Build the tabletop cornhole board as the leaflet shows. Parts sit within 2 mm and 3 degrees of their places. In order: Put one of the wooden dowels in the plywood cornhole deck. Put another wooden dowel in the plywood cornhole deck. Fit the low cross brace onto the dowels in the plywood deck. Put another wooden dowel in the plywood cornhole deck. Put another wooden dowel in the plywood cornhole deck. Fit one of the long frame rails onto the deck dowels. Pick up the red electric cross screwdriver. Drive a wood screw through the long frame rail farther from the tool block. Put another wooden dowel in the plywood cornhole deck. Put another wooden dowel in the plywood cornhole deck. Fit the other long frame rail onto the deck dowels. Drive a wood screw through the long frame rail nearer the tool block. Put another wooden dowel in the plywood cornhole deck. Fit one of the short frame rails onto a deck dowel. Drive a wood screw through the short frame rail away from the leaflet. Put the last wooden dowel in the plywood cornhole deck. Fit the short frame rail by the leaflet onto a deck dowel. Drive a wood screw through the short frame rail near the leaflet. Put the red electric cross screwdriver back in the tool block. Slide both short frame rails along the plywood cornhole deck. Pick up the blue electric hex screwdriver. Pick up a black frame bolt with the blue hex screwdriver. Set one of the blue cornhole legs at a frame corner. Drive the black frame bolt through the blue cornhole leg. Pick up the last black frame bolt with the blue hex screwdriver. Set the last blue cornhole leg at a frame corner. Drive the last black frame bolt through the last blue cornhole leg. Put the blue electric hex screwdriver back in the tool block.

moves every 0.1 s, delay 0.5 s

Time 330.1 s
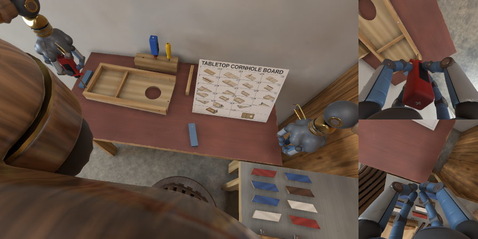C563 R617680307500600500583500445011t500485679i516500679m500515679r484500679e671576224 L380648389496600500504501400034t500527676i527494675m491473675r473506675e341556296

Lt503479487 B499529560
Lt503479488i463500474r509503496 B499532566
Lt503479488 B499533570
Lt503479488 B499533571
Lt503479488m521526484 B499531568
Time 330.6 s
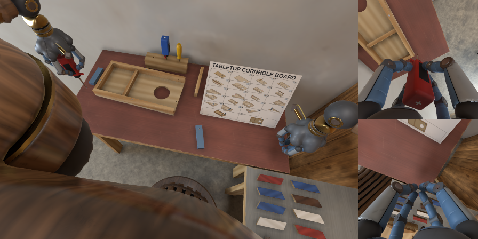C563 R617681307500600500583501445011t500485679i516500679m500515679r484500679e668576229 L379647389495600500505501400034t500527676i527494675m491473675r473506676e337556294

Lt503479487i463500474 B499529562
Lt503479487 B499525554
Lt503479487i463501474 B499520543
Lt503479487 B500513530
Lt503479487r509502496 B500507516
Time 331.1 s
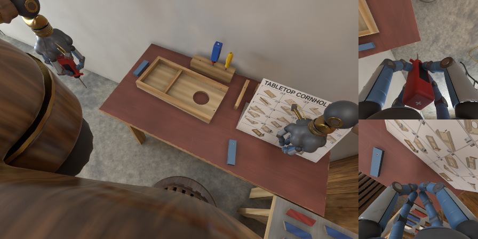C563 R617680307500600500583500445011t500485679i516500679m500515679r484500679e670576229 L379648389495600500505500400034t500527676i527494675m491473675r473506676e338556292

Lt503478487
Lt503478487
Lt503478487
Lt503478487
Lt503478487i463501474
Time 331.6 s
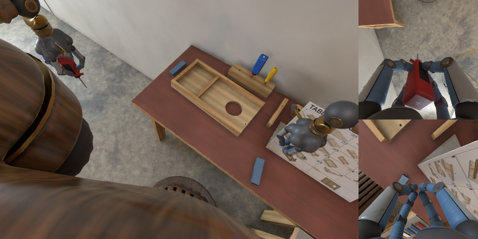C563 R618680307501600500583499445011t500485679i516500679m500515679r484500679e672576224 L381648389496600500505501400034t500527676i527495675m491473675r473506676e342556295

Lt503478487i463502474
Lt503478487
Lt503478487
Lt503478487r508502497
Lt503478487
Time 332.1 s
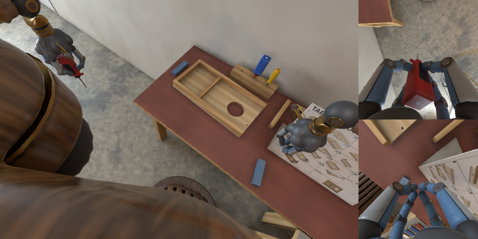C563 R617680307500600500583500445011t500485679i516500679m500515679r484500679e670576224 L379648389495600500505501400034t500527676i527494675m492473675r473506676e340556296

R502493503500499500500t500497500i503500500m500503500r497500500 Lt503478487
R506481511500497500500 Lt503478486m521525484
R510471518500496500500m500503500 Lt503478486
R513464523500495500500e501475514 Lt503478486
R515460525500494500500e500472516 Lt503478487m521525485
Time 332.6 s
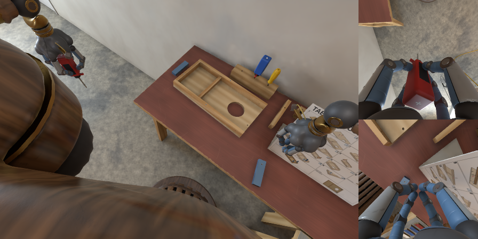C563 R617680307500600500583500445011t500485679i516500679m500515679r484500679e671576224 L380648389495600500505501400034t500527676i527495675m492473675r473506676e341556296

R515459525500493500500e500475514 Lt503478487
R519461525500493500500e498478513 Lt503478487e500499501
R525465526500494500500e498480513 Lt503478486i463503473
R532472525500494500500e498487511 Lt503478486
R539480523501493500500e498493509 Lt503478486
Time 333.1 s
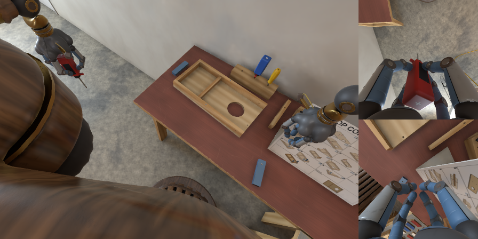C563 R623664318500600500588500452017t500482679i519500679m500518679r481500679e671565230 L380648389495600500505500400035t500527676i527495675m492472675r473505676e341556296

R544489520501492500500e499497505 Lt503478487
R547494518501493500500e499500506 Lt503478487
R548498517500494500500 Lt503478487
R548500516500494499500 Lt503478487
R549501515501494499500 Lt503478487
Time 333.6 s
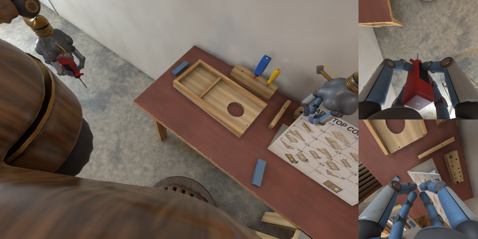C563 R636648331500600500593500463017t500482679i519500679m500519679r481500679e671556235 L380648389495600500505500400035t500527676i527495675m492472675r473505676e341556296

R549503514501494499500e498507513 Lt503478487
R548510511501493499500e497508516 Lt503478487i463504473e500503502
R546519508501493499500e497513515 Lt503478487
R541529502500493499500 Lt503478487r508502497
R535534497500493499500 Lt503478487
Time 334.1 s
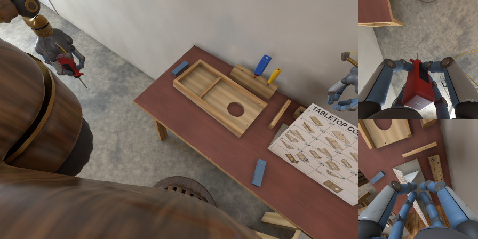C563 R662645342499600500597501475017t500482679i519500679m500519679r481500679e670558239 L379648389495600500505501400035t500527676i527495675m492472675r473505676e341555296

R529541492501493499500 Lt503478487
R526545489501494498500e498525503 Lt503478487
R524546488501494498500e497524503 Lt503478486
R523545489501493499500e495528504 Lt503478486
R522544489500494499500e494527508 Lt503478486
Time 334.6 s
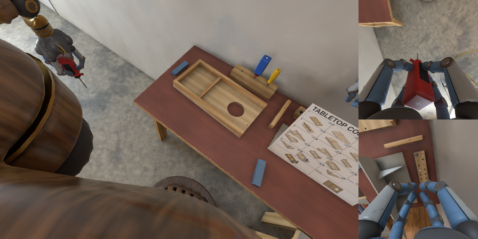C563 R687655346499600499599501489017t500482679i519500679m500519679r481500679e668567246 L379648389495600500505501400035t500527676i527495675m492472675r473505676e341556295

R520544489500494499500e493526510 Lt503478486
R515538492501495499500e493524509 Lt503478486
R508530495e494519510 Lt503478486
R503519497 Lt503478486i462504472
R500507498 Lt503478486
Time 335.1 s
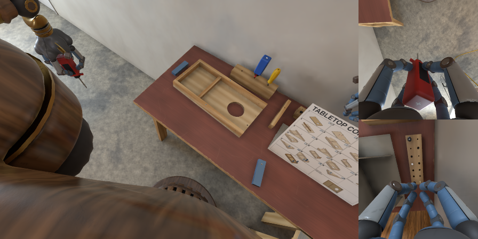C563 R701680341499600500600501501017t500482679i519500679m500519679r481500679e666581248 L379648389495600500505501400035t500527676i527495675m492472675r473505676e340557295

Lt503478486
Lt503478486r507502497
Lt503478486
Lt503478486m520524485
Lt503478486
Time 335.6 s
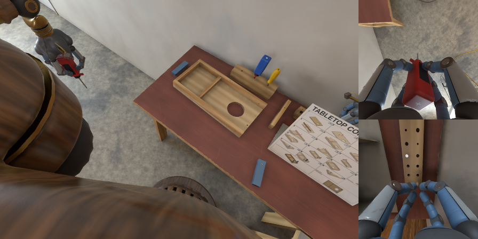C563 R707696339500600500600500507017t500482679i519500679m500519679r481500679e664589250 L379648389495600500505501400035t500527676i527495675m492472675r473505676e340556295

Lt503478486
Lt503478486
Lt503478486
Lt503478486
R500500500 Lt503478486
Lt503477486
Lt503477486i462505472
Lt503477486
Lt503477486
R500500498 Lt503477486m520524486r508502497
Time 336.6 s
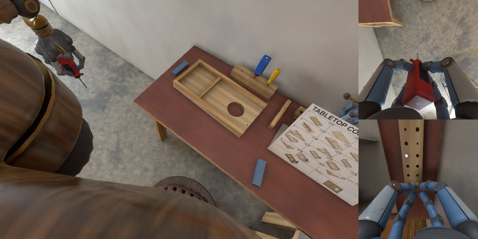C563 R707696339500600500600500507017t500482679i519500679m500519679r481500679e664589250 L379648389495600500505501400035t500527676i527495675m492472675r473505676e340556295

R499506497 Lt503477486
R499512496499501500500 Lt503477486
R500513496 Lt503477486
R500512498 Lt503477486
R500511499 Lt503477486
R500509498 Lt503477486
R500505498 Lt503477486
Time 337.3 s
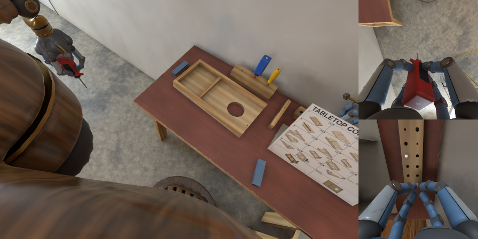C563 R706698338500600500600500506017t500482679i519500679m500519679r481500679e663591251 L379648389495600500505501400035t500527676i527495675m493472676r473505676e340556295

Lt503477486
Lt503477486
Lt503477486
Rt500503500i497500500m500497500r503500500 Lt503477486
Rt500505500i495500500m500495500r505500500 Lt503477486
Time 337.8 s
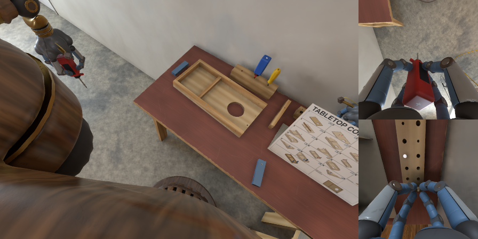C563 R706704338500600499600500506017t500482679i519500679m500519679r481500679e662595252 L379648389495600500505500400035t500527676i527495675m493472676r472505676e340556295

Rt500506500i495500500r505500500 Lt503477486
Rt500506500i494500500m500495500r506500500 Lt503477486
Rt500506500i494500500m500495500r506500500 Lt503477486
Rt500506500i494500500m500494500r506500500 Lt503477486
Rt500502499i497500499m500498499r503500499 Lt503477486
Rt500505496i493500495m500493495r507500495 Lt503477486
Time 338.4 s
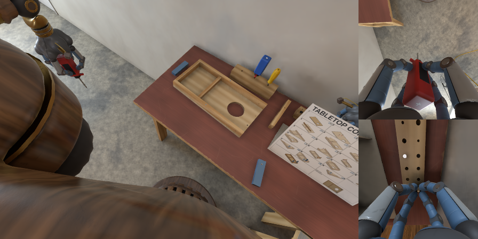C563 R706704338500600499600500506009t500486679i515500679m500515679r485500679e662594252 L379648389495600500505500400035t500527676i527495675m493472676r472505676e340556295

Ri492500494m500492494r508500494 Lt503477486
Rr507500495 Lt503477486
Ri493500496m500493496r507500496 Lt503477486
Lt503477486
Lt503477486
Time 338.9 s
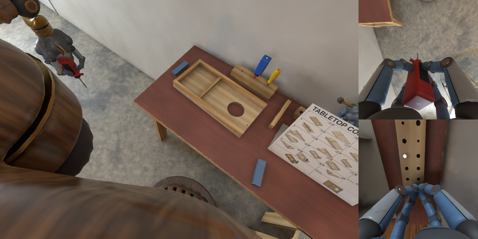C563 R706704338500600499600500506004t500489680i512500680m500513680r488500680e662594252 L379648389495600500505501400035t500527676i527495675m493472676r472505676e341556295

Lt503477486
R500498499 Lt503477486
R500490499 Lt503477486
R500480499 Lt503477486
R496470502500499500500e506481499 Lt503477486
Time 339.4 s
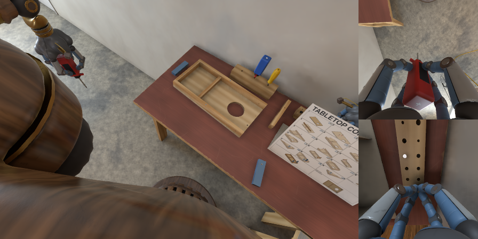C563 R706704338500600499600500506003t500490679i511500679m500512679r489500679e662595252 L379648389495600500505500400035t500527676i527495675m493472676r472505676e340556295

R490466508500497500500 Lt503477486
R478477519500493500500 Lt503477486
R466493529500490501500 Lt503477486
R458500532500488501500e491501525 Lt503477486
R456500529500488500500e492498523 Lt503477486
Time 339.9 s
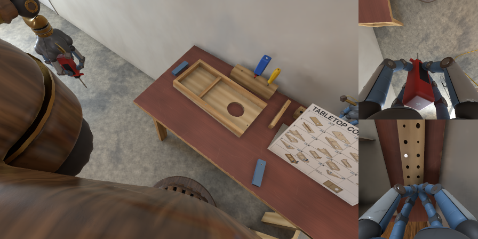C563 R705696339500600500600500506003t500490679i511500679m500512679r489500679e664589250 L379648389495600500505500400035t500527676i527495675m493472676r472505676e340556295

R453499522500488500500e494497518 Lt503477486
R451499515500487501500e495499512 Lt503477486
R450499508500487501500e497499507 Lt503477486
R448500505500487501500e497500506 Lt503477486
R448500504501487501500e497500507 Lt503477486
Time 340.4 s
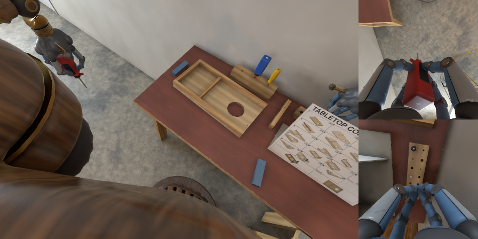C563 R687691353500600499597500525003t500490679i511500679m500512679r489500679e662586257 L379648389495600500505500400035t500527676i527495675m493472676r472505676e340556295

R448499503500488501500 Lt503477486
R448500502500488500500 Lt503477486
R447500502500488501500e494500513 Lt503477486m519524486
R448500502500488501500e492499518 Lt503477486
R448500501500487501500e491502518 Lt503477486
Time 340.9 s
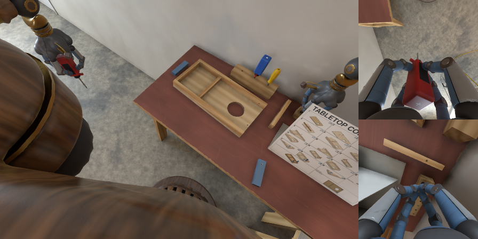C563 R659690360500600500588500548003t500490679i511500679m500512679r489500679e661584261 L379648389495600500505501400035t500527676i527495675m493472676r472505676e341556295

R448502496500487501500e492504514 Lt503477486
R450504490500487501500e493504512 Lt503477486
R452507483500488501500e494505509 Lt503477486
R454509477500489500500e495507506 Lt503477486
R457510473500488500500e496507504 Lt503477486
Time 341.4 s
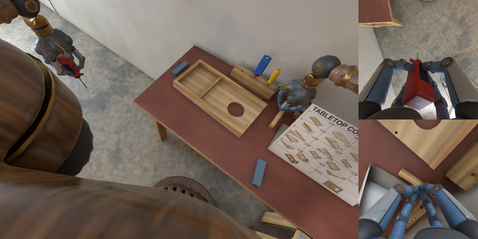C563 R629691362500600500573500568003t500490679i511500679m500512679r489500679e658584268 L380648389495600500505500400035t500527676i527495675m493472676r472505676e341556295

R462512473500488501500e496508504 Lt503477486
R475515482500492501500 Lt503477486
R488517490 Lt503477486
R495511495 Lt503477486
Lt503477486
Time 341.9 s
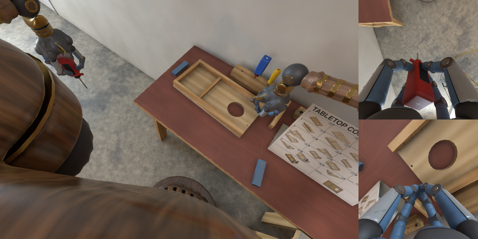C563 R600696351501600500553500585003t500490679i511500679m500512679r489500679e656586272 L380648389495600500505500400035t500527676i527495675m493472676r472505676e341556295

R501500499 Lt503477486
Lt503477486
Lt503477486
Ri493501496r506500497 Lt503477486
Lt503477486i462506473
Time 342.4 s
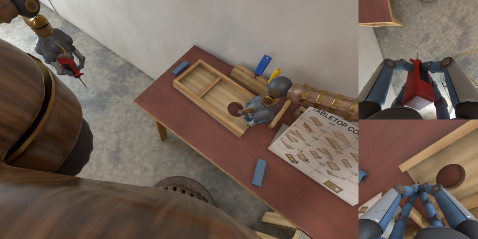C563 R594701347500600500549500587003t500490679i511500679m500512679r489500679e655590272 L380648389495600500505500400035t500527676i527495675m493472676r472505676e341556295

Lt503477486
Lt503477486
Lt503477486
Lt503477486
R501505499 Lt503477486
R501511499500499500500 Lt503477486
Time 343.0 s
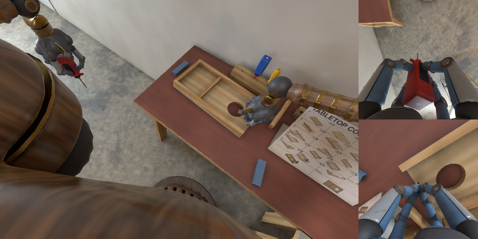C563 R594701347500600500549500587003t500490679i511500679m500513679r488500679e655590272 L380648389495600500505500400035t500527676i527495675m493472676r472505676e341556295

R501511499 Lt503477486
R501508499 Lt503477486
R501504498 Lt503477486r508503497
R501501498 Lt503477486
Lt503477486
Lt503477486
Lt503477486
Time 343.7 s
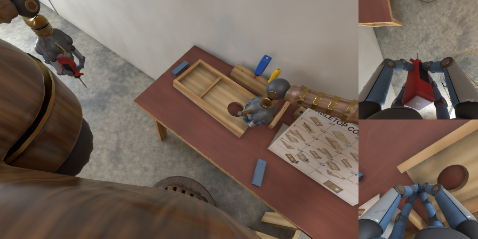C563 R595706347500600499548501587003t500490679i511500679m500513679r488500679e654593272 L380648389495600500505500400035t500527676i527495675m493472676r472505676e341556295

R500500499 Lt503477486i462506472r508503496
R500501500 Lt503477486
R501502500 Lt503477486
R501503499 Lt503477486
R501503498 Lt503477486
R501503498e498500503 Lt503477486
Lt503477486
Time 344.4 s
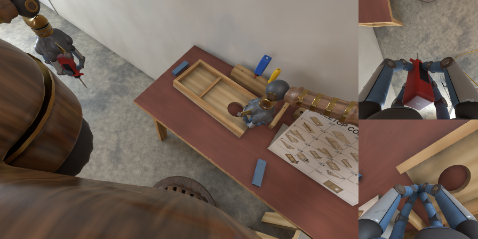C563 R595707347500600500548500587003t500490679i511500679m500513679r488500679e654594272 L380648389495600500505500400035t500527676i527495675m494472676r473505676e341556295

Lt503477486
Lt503477486
Lt503477486
Rt500508496i490501495m500489495r510500495 Lt503477486
R501501500t500516490i478501486m500478486r522500486 Lt503477486
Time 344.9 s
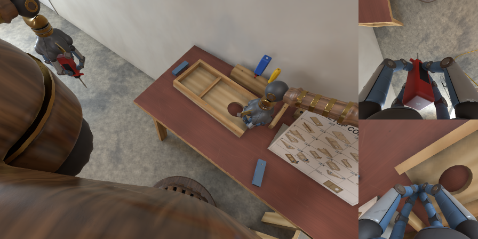C563 R595709347500600500548500587003t500489679i511500679m500512679r488500679e653594273 L380648389495600500505501400035t500527676i527495675m494472676r473505676e341556295

R501503500t500525483i466501475m500466475r534500475 Lt503477486
R501505499t500528480i462501470m500462470r538501470 Lt503477486
R501506499 Lt503477486
Lt503477486
R501504500 Lt503477486
Lt503477486
Lt503477486
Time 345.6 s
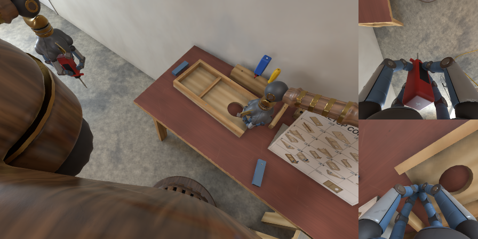C563 R595709348500600499548500587001t500490679i510499678m500511678r490500679e653595273 L380648389495600500505501400035t500527676i527495675m494472676r473505676e341556295

Rt500521486i471501479m500471479r529501479 Lt503477486
R501502499t500507496i489500494m500489494r511500494 Lt503477486
R501500499t500499500i501500500m500501500r499500500 Lt503477486
R501499500t500499500i501500500m500501500r499500500 Lt503477486
R501497499t500499499i501500499m500502499r499500499 Lt503477486
R501493499t500499499i502501499m500502499r498501499 Lt503477486
R501489499t500498499i503501499m500503500r497501499 Lt503477486
R500492498t500497500m500502501 Lt503477486
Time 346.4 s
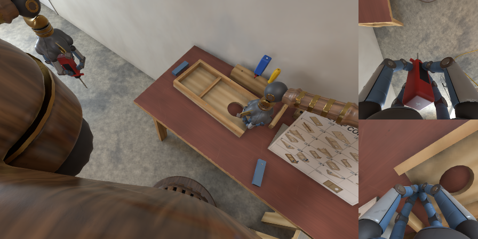C563 R595710348500600500549500587002t500489679i511499679m500511678r489499679e653595273 L380648389495600500505500400035t500527676i527495675m494472676r473505676e341556296

Rt500498500r498500501 Lt503477486
R500499499i501500501r499500501 Lt503477486
Rm500501500 Lt503477486
Rt500503500i499500501m500497500r503500500 Lt503477486
R501500499t500505500i495500500m500495500r505500500 Lt503477486
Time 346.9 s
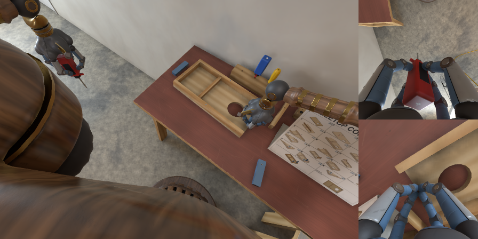C563 R595706348500600500548500587009t500486679i514499678m500514678r486500678e654593272 L380648389495600500505500400035t500527676i527495675m494472676r473505676e341556295

Rr505500500 Lt503477486
Rt500505500i494500500m500495500r506500500 Lt503477486
Rt500506499i493500499m500494499r507500499 Lt503477486
Rt500505499i494500499m500495499r505500499 Lt503477486
R500500499t500506497i491500495m500492496r509500495 Lt503477486
R500501499t500506497i491500495m500491496r510500495 Lt503477486
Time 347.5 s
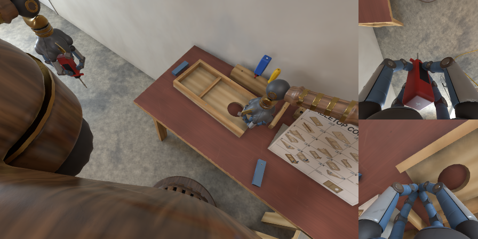C563 R595706348500600500548500587005t500488679i513500680m500512679r487500680e654594272 L380648389495600500505500400035t500527676i527495675m494472676r473505676e341556295

R500502498i491500495m500491495 Lt503477486
R501503498t500506497 Lt503477486
R501504499 Lt503477486
R501506499t500507496i490500495m500490495r509500495e497502504 Lt503477486
R501510499e497504503 Lt503477486
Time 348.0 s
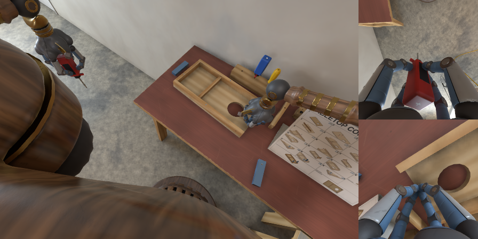C563 R595707348500600500548500587002t500490680i512500681m500511681r489500681e654594272 L380648389495600500505500400035t500527676i527495675m494472676r473505676e341556295

R501514499e496507503 Lt503477486
R501516499r509500495 Lt503477486
R501516498 Lt503477486
Lt503477486
Lt503477486
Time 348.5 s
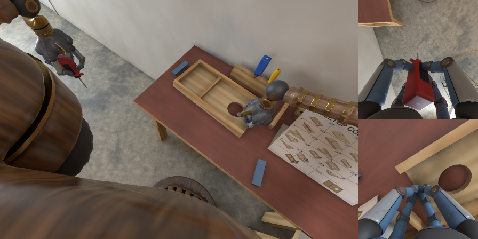C563 R595708348500600500548500587000t500492679i508500679m500508679r492500679e654594273 L380648389495600500505501400035t500527676i527495675m494472676r473505676e341556296

Lt503477486
Lt503477486
Lt503477486
R501511498t500507497i493499496m500493496r508499496 Lt503477486
R501499498t500502499i497500499m500498499r503500499 Lt503477486
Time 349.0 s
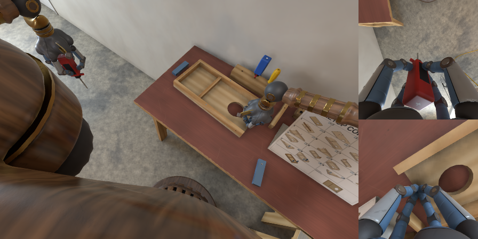C563 R596709349500600500549500587000t500489680i509502679m500508679r491502680e654595274 L380648390495600500505501400035t500527676i527495675m494472676r473505676e342556297

R503485499t500499500i501500500m500501500r499500500 Lt503477486
R511476502501496500500m500501500e507483497 Lt503477486
R522474506501492500500t500497500i502501499m500503499r498501499e508478497 Lt503477486
R534483510500489500500t500493499i506500499m500507499r494500499e506483497 Lt503477486
R543492513499486500500t500488499i511500499m500511499r489500499e504488498 Lt503477486
R547496515500484500500t500484500i515499499m500515500r485499499e503491498 Lt503477486
R548497516500484500500t500484500i518499500m500518500r482499500e502494498 Lt503477486
R547497516500484500500t500489499i514499500m500514500r486499500e501496499 Lt503477486
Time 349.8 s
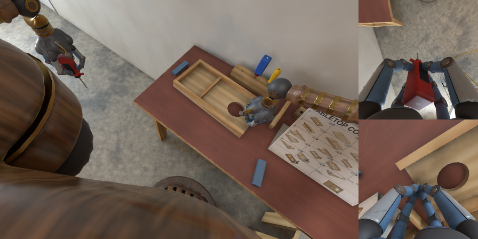C563 R599702349500600500545500589004t500488680i512501681m500511680r488501681e656588271 L380648389495600500505500400035t500527676i527495675m494472676r473505676e341556295

R546496516501484500500t500494499i509500500m500509500e500498501 Lt503477486
R544496515501485500500e498500505 Lt503477486
R540498512500486499500e497500505 Lt503477486
R527505508500491499500e495505507 Lt503477486
R514511504501496500500e495509506 Lt503477486
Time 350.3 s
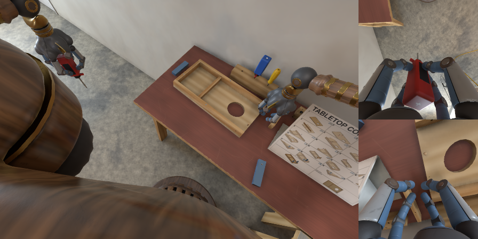C563 R623699357500600499518501598040t500469680i529500679m500528679r471500679e658584269 L380648389495600500505500400035t500527676i527495675m494472676r473505676e341556295

R506509501 Lt503477486
Lt503477486
Lt503477486
R500499498500500499500 Lt503477486
Lt503477486
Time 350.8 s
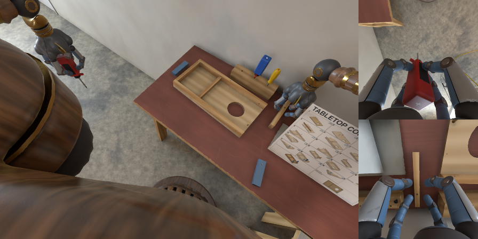C563 R643699364499600499494501600050t500465679i535500679m500535679r465500679e657585271 L380648389495600500505501400035t500527676i527495675m494472676r473505676e341556295

Lt503477486
Lt503477486
Lt503477486
R500501498 Lt503477486
R500509497 Lt503477486
